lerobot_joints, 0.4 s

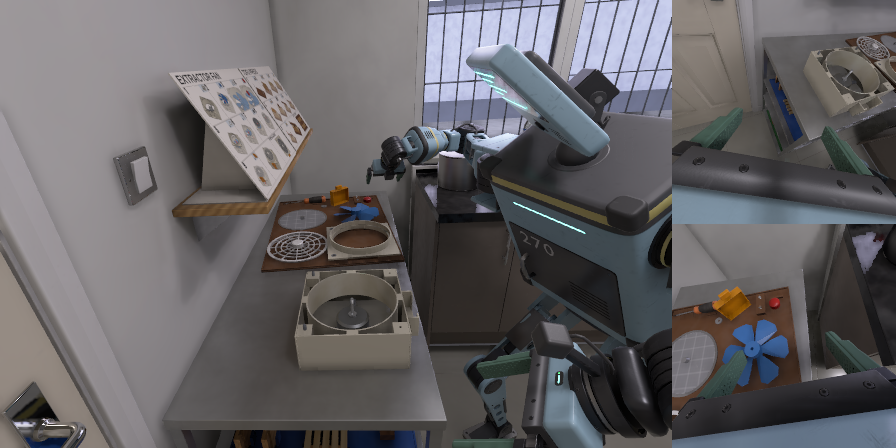R joints 113 121 -81 128 -128 104 105, 202 -686 178, -15 -68 -72, -97 22 -1, 110. L joints 103 70 -60 112 -79 56 -13, 550 258 220, 47 -61 -64, -79 -61 1, 110. Torso joints 369. Base. Camera 786 468 606, -28 -86 -43, -94 34 -6
{"right_j1.pos": 112.5, "right_j2.pos": 121.3, "right_j3.pos": -80.6, "right_j4.pos": 128.1, "right_j5.pos": -127.7, "right_j6.pos": 103.7, "right_j7.pos": 104.6, "right_grip.pos": 100, "left_j1.pos": 102.7, "left_j2.pos": 69.9, "left_j3.pos": -60.1, "left_j4.pos": 112.1, "left_j5.pos": -79.3, "left_j6.pos": 55.8, "left_j7.pos": -13.3, "left_grip.pos": 100, "t1.pos": 369.0, "forward.pos": 0.0, "left.pos": 0.0, "turn_left.pos": 0.0}

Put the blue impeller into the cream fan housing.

{"right_j1.pos": 112.5, "right_j2.pos": 121.3, "right_j3.pos": -80.6, "right_j4.pos": 128.1, "right_j5.pos": -127.7, "right_j6.pos": 103.8, "right_j7.pos": 104.7, "right_grip.pos": 100, "left_j1.pos": 102.7, "left_j2.pos": 69.9, "left_j3.pos": -60.1, "left_j4.pos": 111.9, "left_j5.pos": -79.2, "left_j6.pos": 55.8, "left_j7.pos": -13.4, "left_grip.pos": 100, "t1.pos": 369.0, "forward.pos": -11.4, "left.pos": -57.1, "turn_left.pos": 4.2}
